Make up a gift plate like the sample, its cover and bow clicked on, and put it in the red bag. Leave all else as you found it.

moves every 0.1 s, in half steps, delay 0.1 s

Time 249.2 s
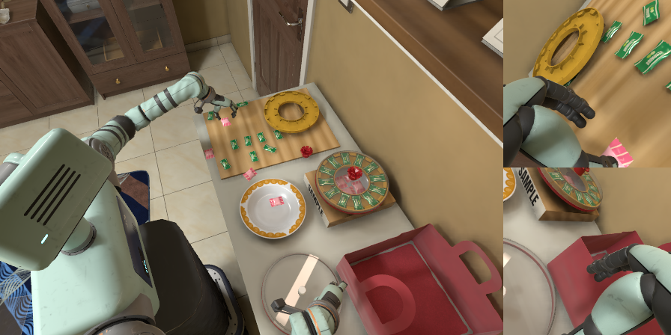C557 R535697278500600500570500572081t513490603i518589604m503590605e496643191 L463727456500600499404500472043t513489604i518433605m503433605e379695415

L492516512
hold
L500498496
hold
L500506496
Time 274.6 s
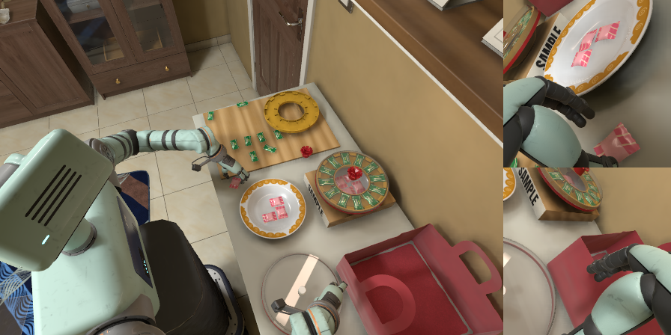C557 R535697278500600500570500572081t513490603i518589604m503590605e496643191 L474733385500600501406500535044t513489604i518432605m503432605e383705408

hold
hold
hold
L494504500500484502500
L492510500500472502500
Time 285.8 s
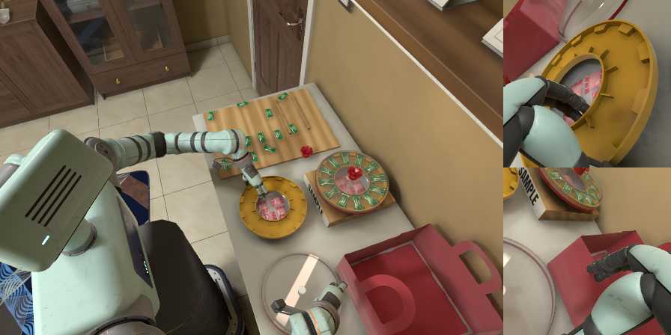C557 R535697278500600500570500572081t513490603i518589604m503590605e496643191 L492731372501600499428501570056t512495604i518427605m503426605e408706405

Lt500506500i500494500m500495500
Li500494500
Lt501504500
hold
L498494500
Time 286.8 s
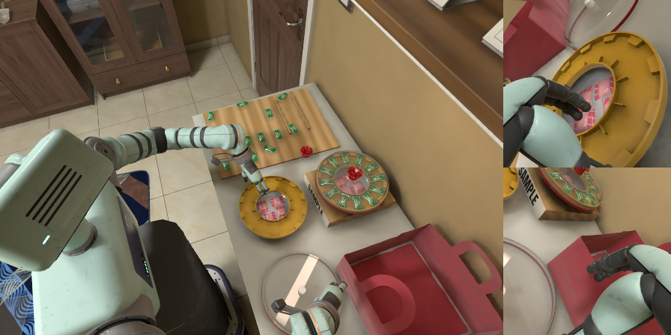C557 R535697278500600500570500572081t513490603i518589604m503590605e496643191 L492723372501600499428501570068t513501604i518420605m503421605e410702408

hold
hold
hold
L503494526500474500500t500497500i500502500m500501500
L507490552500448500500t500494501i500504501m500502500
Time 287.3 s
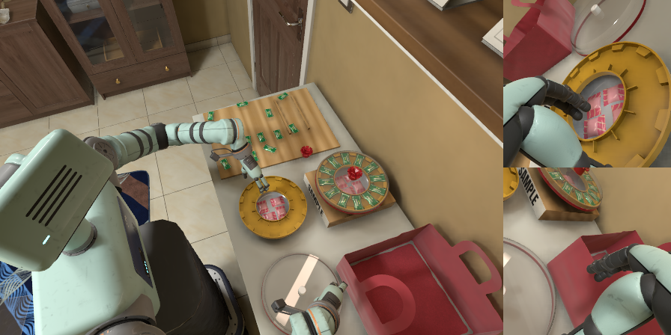C557 R535697278500600500570500572081t513490603i518589604m503590605e496643191 L492719373501600499426501568068t513501604i518420605m503421605e411700410

L508490562500442500500t500497500i500503500e480498507
L510488562502442500500t500497500e488500504
L510490560502442500500t500493500i500505500m500502500e494496504
L512490560500440500500t500501500i501500500m500501500e496496504
L512490560500440500500t500494500i500504500m500503500e502496502
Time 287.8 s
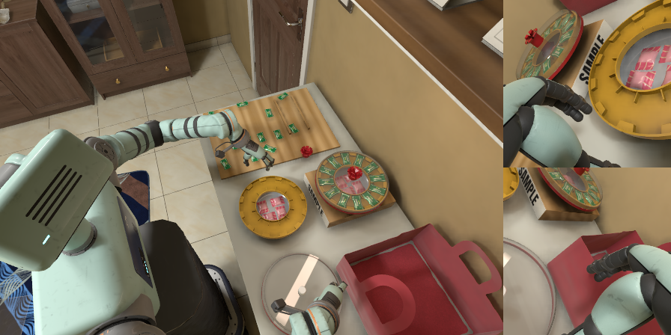C557 R535697278500600500570500572081t513490603i518589604m503590605e496643191 L495716390501600499402501518057t513494605i518426605m503423605e406699412

L510490560502442500500t500502500i500499500e508496502
L510488560502442500500e514494500
L510488560502440500500e520494497
L512488560502440500500
L512490560500442500500
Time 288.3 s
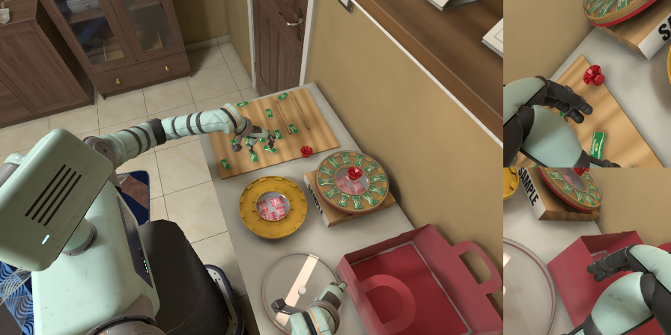C557 R535697278500600500570500572081t513490603i518589604m503590605e496643191 L498714405500600500406500467057t513495605i518425606m503425605e408697412

L510490560500442500500
L510490560502440502500
L512488560502440502500
L512488560502440500500
L510488560502442500500
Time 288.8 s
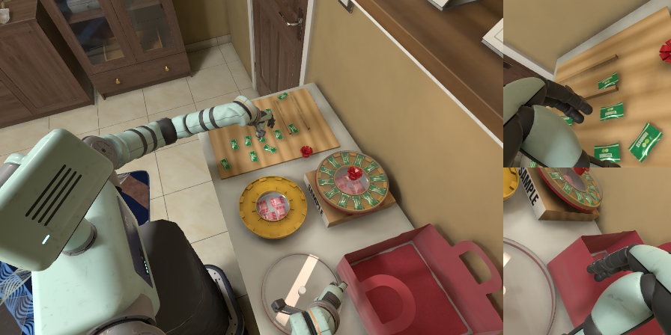C557 R535697278500600500570500572081t513490603i518589604m503590605e496643191 L502712424500600499443499418058t513496605i518425606m503425605e418695411

L509490554500446500500
L505492532500466500500
hold
hold
hold
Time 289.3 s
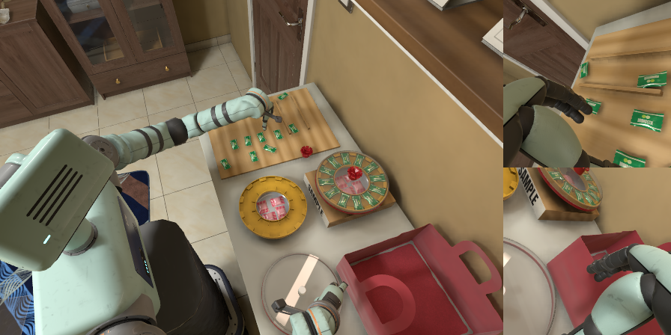C557 R535697278500600500570500572081t513490603i518589604m503590605e496643191 L504711434500600499472499404058t513496605i518425606m503425605e427692408

hold
hold
Le495478520
Le487456536
Le487446538
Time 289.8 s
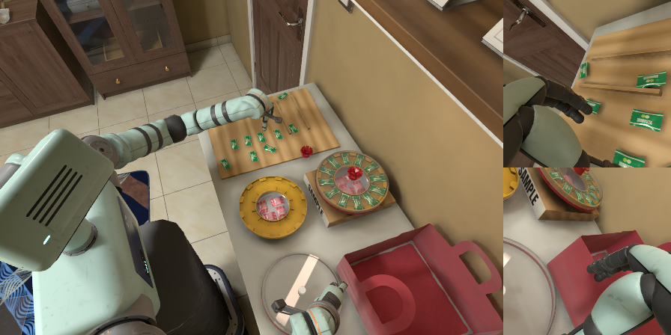C557 R535697278500600500570500572081t513490603i518589604m503590605e496643191 L504711433500600500472500404058t513496605i518425606m503425605e426690409

Le489442536
L498496500500500500500e493440530
L498496500e497456520
hold
hold
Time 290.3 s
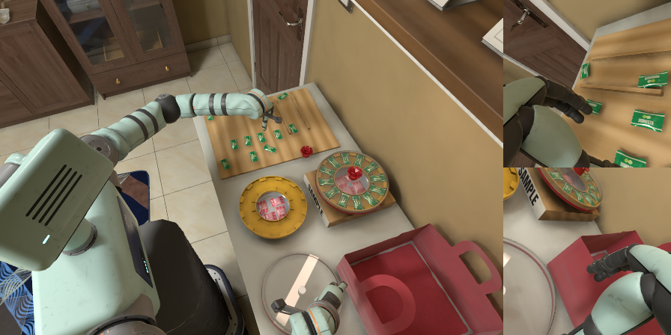C557 R535697278500600500570500572081t513490603i518589604m503590605e496643191 L504711433500600500472500404058t513496605i518425606m503426605e423676418

L498496500
hold
R498494500500502500500 L498498500500502500500
R510476506500512500500 L506502504500524500500
R524454511500522500500 L516508510500548500500
R532440517500530498500 L520510513500558500500
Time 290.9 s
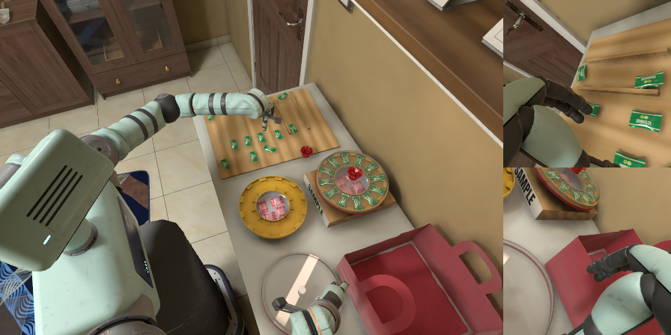C557 R536695278500600500573500569081t513490603i518589604m503590605e497643191 L505711434499600500465500406058t513496605i518425606m503426605e422676419

R533436519500532498500 L522510513500562498500
R532438517500530500500 L522510513500562498500
R528446515500528500500 L520512511500562498500
R516466508500518498500 L522510511500562498500
L522510511500562498500
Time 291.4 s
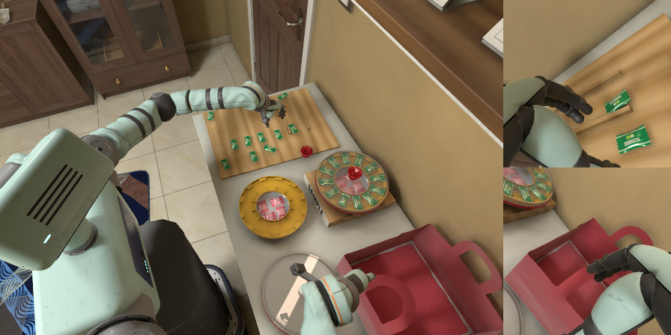C557 R545680283499600500589500546081t513490603i518589604m503590605e504642200 L512715437499600500419500441058t513496605i518425606m503426605e418676420

R498496498 L522510509500562498500
L520508509500558500500
L512504506500536500500
L502500500500514498500
hold
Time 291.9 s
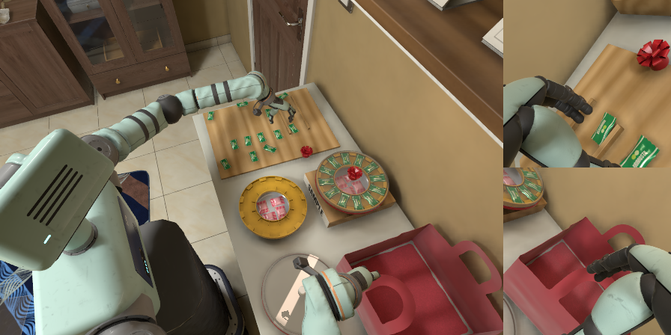C557 R546678283500600500590500543081t513490603i518589604m503590605e505641201 L518718440500600500401500488058t513496605i518425606m503426605e425676418

hold
hold
hold
R498496498
hold
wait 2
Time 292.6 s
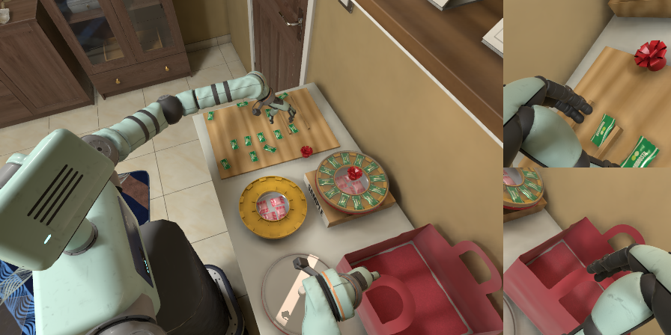C557 R546678283500600500590500543081t513490603i518589604m503590605e505641201 L518718440500600500401500490058t513496605i518425606m503426605e424676418

R498496498
R498496496 L500496496 B500502500
R500496494 L500496494 B500503500
R500496494 L500498492 B501504500
R500496490 L500498490 B501505500
R502498488 L502498488 B501506500
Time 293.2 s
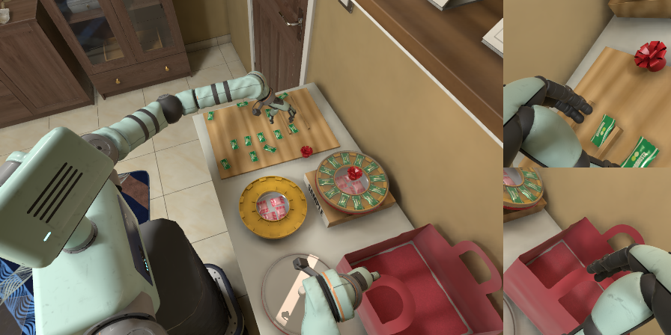C557 R546678283500600500590500543081t513490603i518589604m503590605e504641201 L518718440500600500401500490058t513496605i518425606m503426605e424677419

R502498486 L502498486 B501507500
R502496482 L502496484 B501508500
R502496482 L502496482 B501509500
R503498480 L503498480 B502511500
R505498480 L505498478 B502512500
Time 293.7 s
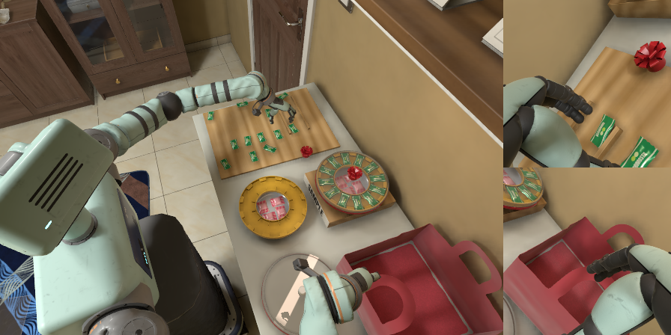C557 R546678283500600500590499543081t513490603i518589604m503590605e500640202 L518718440500600500401500490058t513496605i518425606m503426605e423677422

R505496480 L505498478500500500500 B502512500
R503496476 L505496476 B502512500
R505498472 L505496472 B502513500
R505498470 L505496470 B502514500
R505496472 L505498472 B502515500
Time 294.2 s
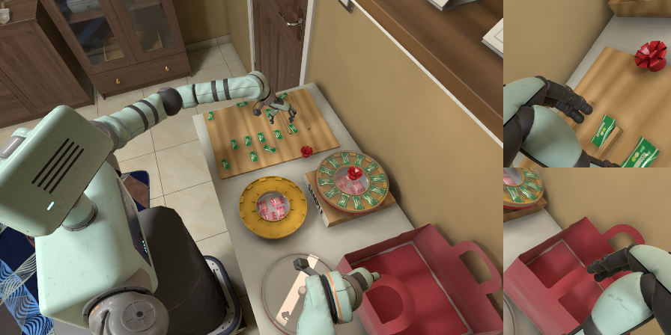C557 R546678283500600500590500544081t513490603i518589604m503590605e493638204 L518718440500600500401500490058t513496605i518425606m503426605e422678428

R507496472 L507498472 B502515500
R507496472 L507498472 B502516500
R507498470 L507496470 B503516500
R507496468 L507496468 B503516500
R507496468 L507496468 B502516500
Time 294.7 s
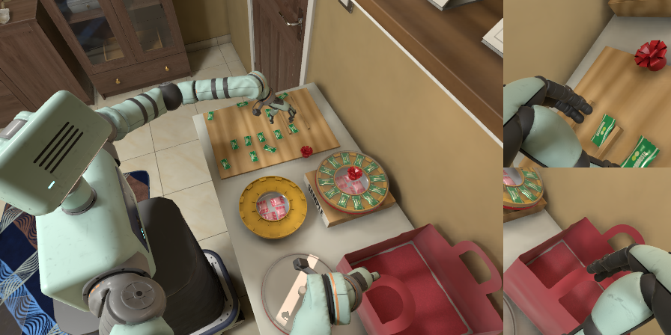C557 R546678283500600500590500544081t513490603i518589604m503590605e485635209 L518718440500600500401500490058t513496605i518425606m503426605e421679435

R507498468 L507496468 B502516500
R505496468 L507496468500500500500 B503516500
R507496470 L507496468 B503517500
R509498470 L507498470 B502517500
R505498472 L507498472 B502516500
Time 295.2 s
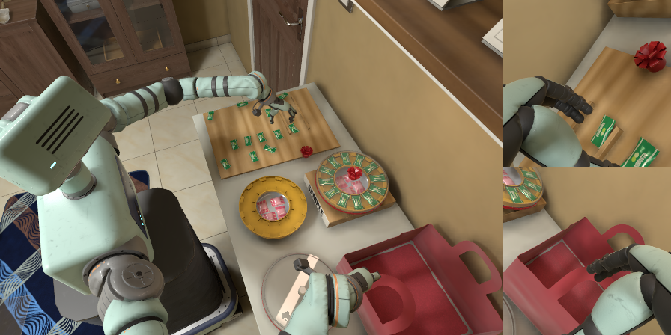C557 R546678283500600500590499543081t513490603i518589604m503590605e478632215 L518718440500600500401500490058t513496605i518425606m503426605e421679442

R505496472 L505496470 B502515500
R505496470 L505496470 B502515500
R505496470 L507498472 B502514500
R505496474 L507498474 B502514500
R505498476 L505496474 B502513500
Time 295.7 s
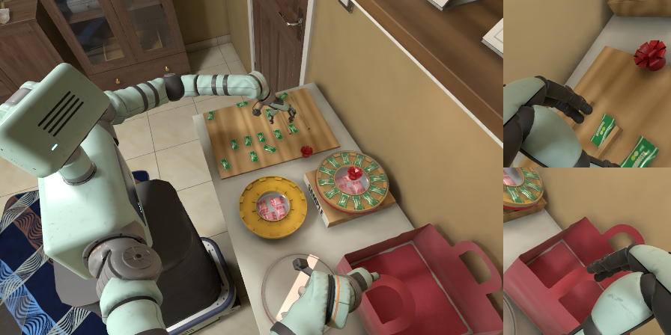C557 R546678283500600500590500543081t513490603i518589604m503590605e471629222 L518718440500600500401500490058t513496605i518425606m503426605e422680448

R505496478 L503496476 B502512500
R505496476 L503498478 B502512500
R503498478 L505498480 B502511500
R502496482 L504496482 B502510500
R502496484 L502496484 B501509500
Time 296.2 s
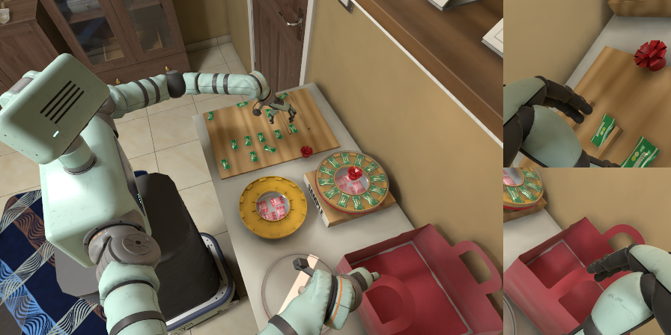C557 R546678283500600500590500543081t513490603i518589604m503590605e466627228 L518718440500600500401500490058t513496605i518425606m503426605e422681452

R502498484 L502496484 B501508500
R502496486 L502496486 B501507500
R502496488 L502498488 B501506500
R500498492 L500498492 B501505500
R500496494 L500496494 B501503500
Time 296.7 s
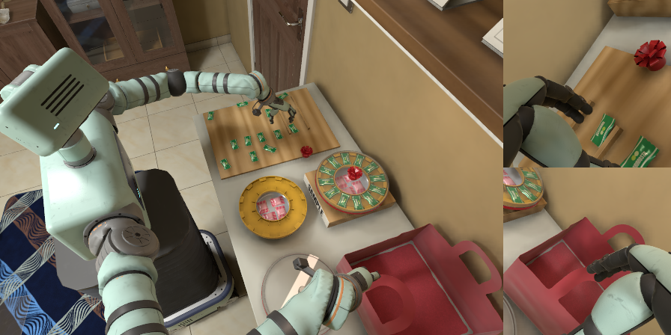C557 R546678283500600500590500543081t513490603i518589604m503590605e464626232 L518718440500600500401500490058t513496605i518425606m503426605e423681455

R498496496 L500496496 B500502500
hold
R496496498
hold
hold
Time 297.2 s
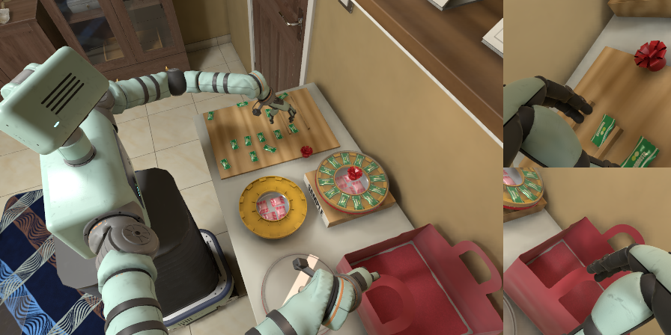C557 R546678283500600500590500543081t513490603i518589604m503590605e463626232 L518718440500600500401500490058t513496605i518425606m503426605e423681456

hold
hold
R496494500 L496494500
Re500508502 L496494500e504506504
Re500514502 Le506512506
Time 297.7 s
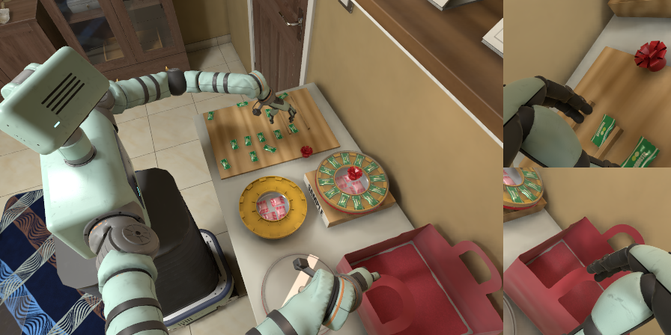C557 R546678283500600500590500543081t513490603i518589604m503590605e463626232 L518718440500600500401500490058t513496605i518425606m503426605e423681456

Re500518504 Le506516508
R498492502e500518504 Le506514510
Re500522504 L498494502e508518512
Re498524504 Le510520512
Re498526506 L496494500e510524514
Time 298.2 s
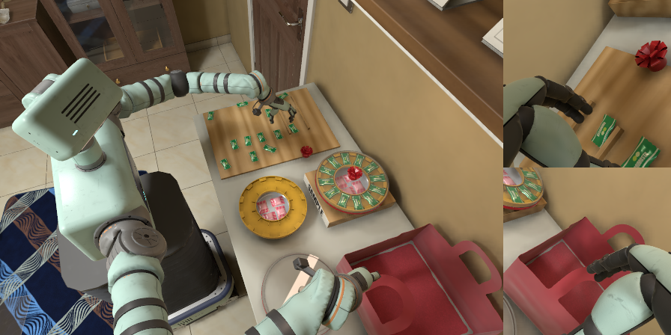C557 R546678283500600500590500543081t513490603i518589604m503590605e462630233 L518718440500600500401500490058t513496605i518425606m503426605e424685459

Re498530506 Le512524514
R496494500e500532506 Le512524514
Re500530508 Le514522514
Re500532508 Le514522516
Re502534508 Le516524514
